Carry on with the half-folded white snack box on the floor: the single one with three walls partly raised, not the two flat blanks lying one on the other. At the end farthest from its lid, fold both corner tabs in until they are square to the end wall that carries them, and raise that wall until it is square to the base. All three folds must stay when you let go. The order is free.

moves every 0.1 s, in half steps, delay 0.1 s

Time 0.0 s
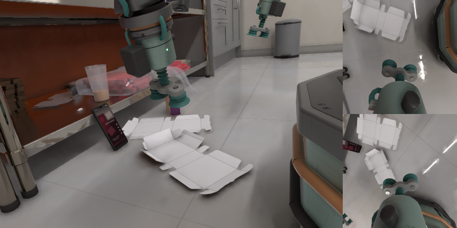C519 R563507433472596510587520545040e587381408 L495523339512596525565511425040e492409280

hold
R486508505 L503506513501494499500
R465520512503500500500 L506516534503486497500
R442538519506500498500 L509530556504478496500
R426554525507500496500 L511542570506470495500
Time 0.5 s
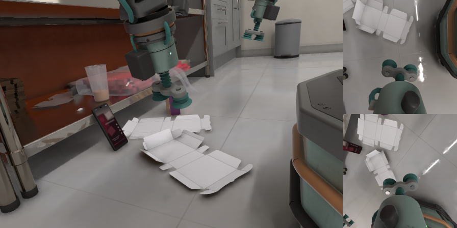C519 R556511435473596512587519545040e579386409 L496526345512595528572511431040e491413284

R420566528509500498500 L515552577507466493500
R420570528509500498500 L515556577509464492500
R422572526509500498500 L514558576509464495500
R423576525509500498500 L513562574509464495500
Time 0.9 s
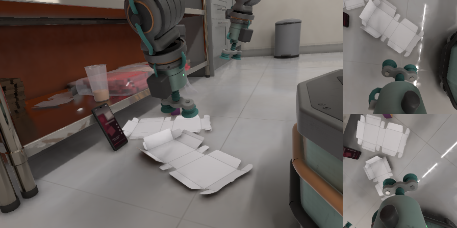C519 R542523440475595517587514546040e565396410 L499536359509594534586510449040e489423293

R426580525509500498500 L514564573509464495500
R429580525510500499500 L513566572510464494500
R432582523510500499500 L513568569510464494500
R432584523509500498500 L512570567507464493500
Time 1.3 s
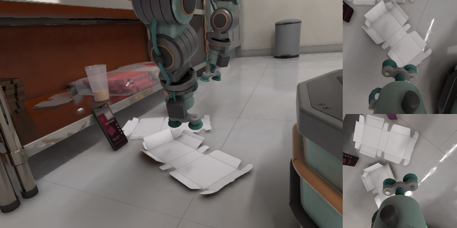C519 R526540446477595523588510547040e551414411 L501549374504591541596508473040e489438304

R435584523509498498500 L512572564507464493500
R438586523510500499500 L510574563509464495500
R439588522510500499500 L511576560509464495500
R439590522509500498500 L511578557509464495500
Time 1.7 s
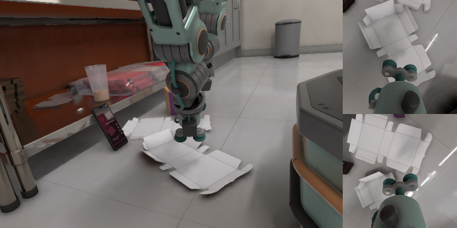C519 R511560451479593529588505548040e540439410 L504567389496589546600503502040e494461315

R449576518507500499500 L509568546509470495500
R464558513507500499500 L507552532507476496500
R478534509 L502532520504484499500
R490518506 L501516510
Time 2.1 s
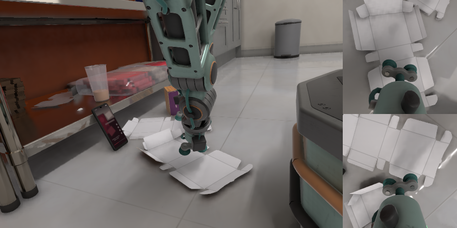C519 R503573454480593532588502548040e537455409 L505578397491587549598500519040e500475319

L500504503
hold
R500500500 L500500500
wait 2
R500508500e501506504 L496510504
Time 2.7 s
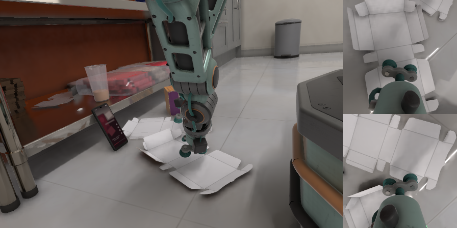C519 R502574454480592533588502548040e538456409 L505579397490587549598500520040e501476319

R499520499 L488526508
R500528497 L487534512
R500526494 L489532512
R502524493 L492526512
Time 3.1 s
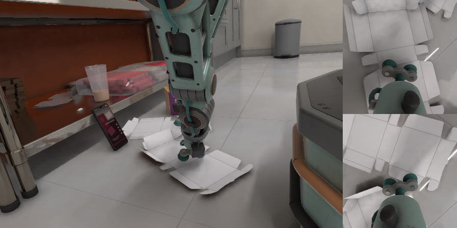C519 R502578454480592533588502548040e538461410 L503584399490587549598500520040e504482321

R500522494 L496524514
R505514490 L499516511
R508502482
R507494478
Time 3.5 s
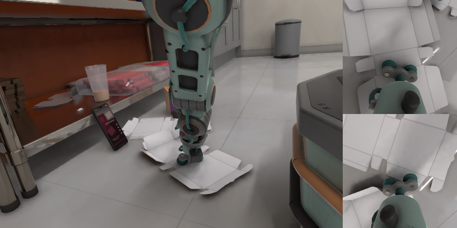C519 R503582452480592533588502548040e537463408 L503588401490587549598500520040e507486322

R501496477
R497500479
R494500481
R495500488
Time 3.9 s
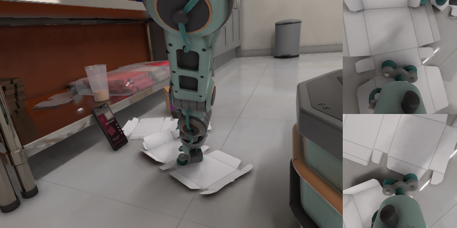C519 R503581447480592533588502548040e536461406 L503588401490587549598500520040e507486322

R498500494
R497500497
hold
R500500500
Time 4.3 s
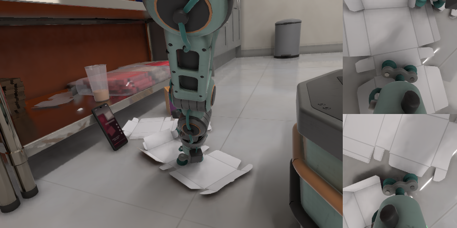C519 R502581446480592533588502548040e536461405 L503588401490587549598500520040e507486322

hold
hold
R500500500
R499500499
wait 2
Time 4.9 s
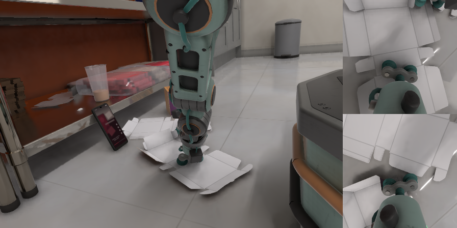C519 R502581446480592533588502548040e536462405 L503588401490587549598500520040e507486322

R504494504499500501500
R511486512497502503500e509482522
R498468515493504507500
R471450510485508510500
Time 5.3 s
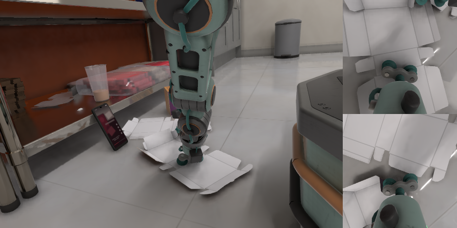C519 R503580447479592532588503548040e537460407 L503588401490587549598500520040e507486322

R445448492481510514500
R426460477479510516500
R417474467481510514500
R415484461481510514500
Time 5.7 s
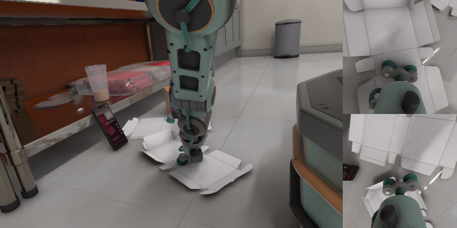C519 R491570445471593521590519540040e538453411 L503588401490587549598500520040e507486322

R415490455481510514500
R416496454481510514500 L500502500
R418504453481510514500
R419510454481510514500
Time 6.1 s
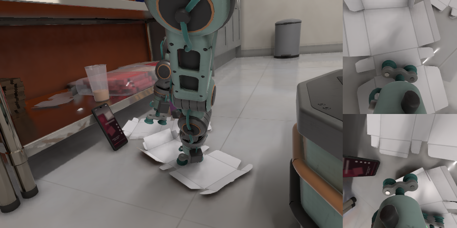C519 R476568437464593512590531531040e538458410 L503588401490587549598500520040e507486322

R422520451481510514500
R429532450481510517500
R450540459484508515500
R477540475488506511500
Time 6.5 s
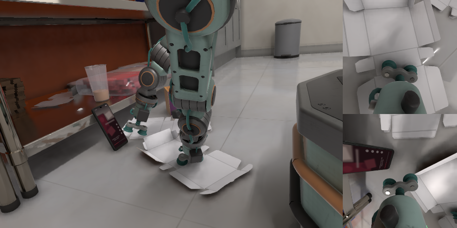C519 R458574426454589501588545517040e539477406 L503588401490587549598500520040e507486322

R498526480493504507500
R510508481
R515494481
R521494487e495460512
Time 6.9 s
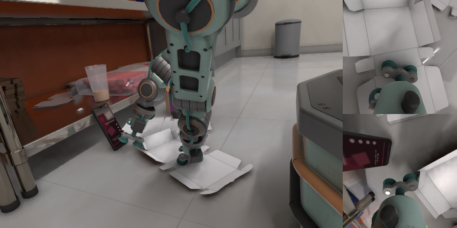C519 R458577421451587498586549513040e539478406 L503588401490587549598500520040e507486322

R520498493
R517498498
R511498501
R507500502
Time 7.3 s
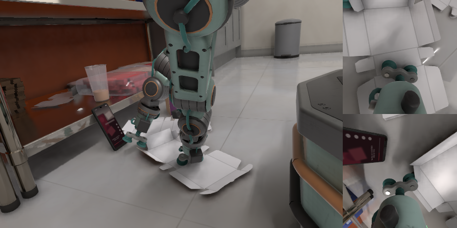C519 R461577420451587498586549513040e539473408 L503588401490587549598500520040e507486322

R506502500
hold
hold
hold
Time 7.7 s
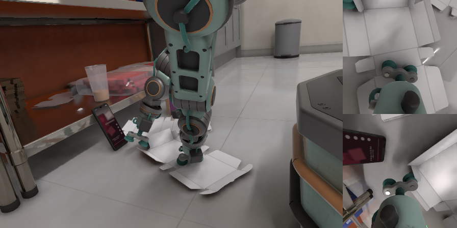C519 R462577420451587498586549513040e539472409 L503588401490587549598500520040e507486322

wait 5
R503500500
R504500502
R504500502
R500500500
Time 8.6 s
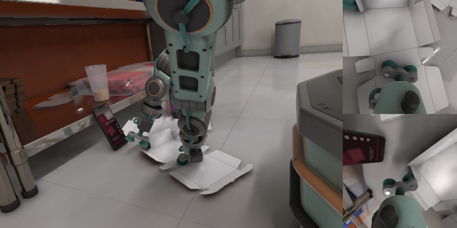C519 R463577420451587498586549513040e539472409 L503588401490587549598500520040e507486322

R492496497504500499500
R483490496506500498500
R478480517512500495500
R483474544516498494500
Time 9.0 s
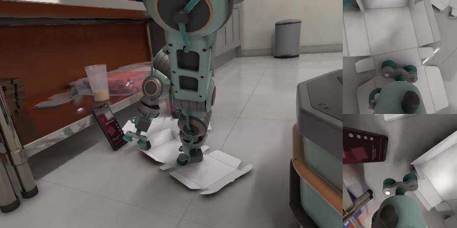C519 R460575421453588502587546516040e538472406 L503588401490587549598500520040e507486322

R498478564519498494500
R514488570519498494500
R528506568517498493500
R535518560517498493500
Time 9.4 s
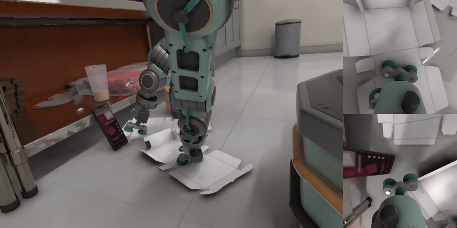C519 R461572433456589511589541522040e538471407 L503588401490587549598500520040e507486322

R529526536514500495500
R519524510510500496500
R513514488
R510504478
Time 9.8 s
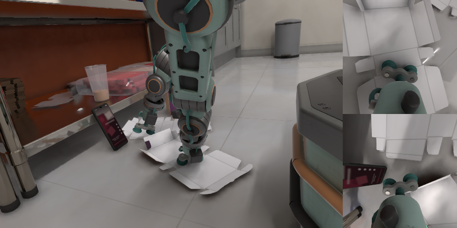C519 R467577439460589519590535526040e538473408 L503588401490587549598500520040e507486322

R508496476
R508500479
R506500486
R505502490
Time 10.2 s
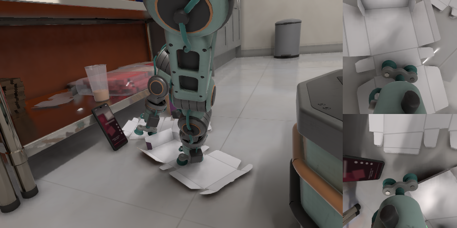C519 R468577435459589519590535526040e537470406 L503588401490587549598500520040e507486322

hold
hold
hold
R503500497
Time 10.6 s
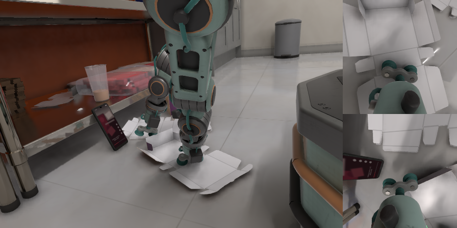C519 R469577434460589519590535526040e537469405 L503588401490587549598500520040e507486322

R503500495
R502500496
R501500499
hold
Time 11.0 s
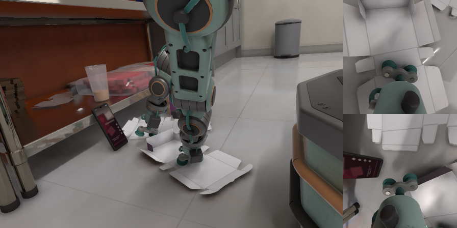C519 R469577433460589519590535526040e537469405 L503588401490587549598500520040e507486322

hold
R496488511e505492512 L501488492
R499474520 L503472482
R522452528 L502448463
